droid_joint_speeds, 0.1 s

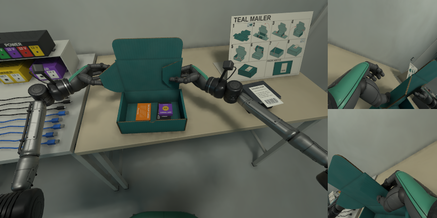R joints 44 38 -47 86 129 -23 2, 597 -31 930, -3 99 -16, 100 4 6, 2, tips 15 34 123, 20 50 124, 4 51 124, -12 52 121, -28 53 109. L joints 27 19 9 80 94 -64 4, 596 207 934, 6 -98 -18, -99 -4 -12, 47, tips 15 -17 124, 21 -79 125, 4 -79 125, -13 -80 121, -28 -82 110. Torso joints 232. Base. Head 0 42. Camera 141 0 1279, 64 0 -77, 0 -100 0

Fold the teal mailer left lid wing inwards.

[0.00, 0.00, 0.00, 0.00, 0.00, 0.00, 0.00, 1.00, 0.000, 0.000, 0.000, 0.000, 0.000, 0.000, 0.000, 0.000, 0.000, 0.000, 0.000, 0.000, 0.000, 0.000, 0.000, -0.28, -0.09, -0.05, 0.42, -0.11, 0.15, 0.15, 0.48, 0.000, 0.000, 0.000, 0.000, 0.000, 0.000, 0.000, 0.000, 0.000, 0.000, 0.000, 0.000, 0.000, 0.000, 0.000, 0.000, 0.000, 0.000, 0.00, 0.00, 0.00]
